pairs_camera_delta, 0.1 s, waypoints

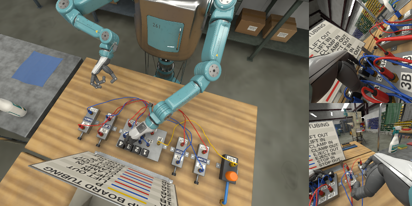R -229 -80 713, 34 88 34, -89 41 -17, 28, tips 16 17 107, 16 77 108, 6 43 74. L -98 186 722, -22 67 71, 80 -29 52, 49, tips 15 -3 124, 15 -90 125, 6 -43 74. Base. Camera 806, 0 -42 -91

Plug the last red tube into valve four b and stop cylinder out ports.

R: position x=+0 y=+0 z=+0 grip=-1 thumb thumb_x=+0 thumb_y=-1 thumb_z=-1 index index_x=+0 index_y=+1 index_z=+1 middle middle_x=+0 middle_y=+0 middle_z=+0 | L: position x=-3 y=-1 z=+0 rotation rx=-0.1 ry=+0.0 rz=+0.4 grip=+1 thumb thumb_x=+0 thumb_y=+0 thumb_z=-1 index index_x=+0 index_y=+0 index_z=+1 middle middle_x=-1 middle_y=+0 middle_z=+1 | base forward=+0 left=+0 turn_left=+0.0
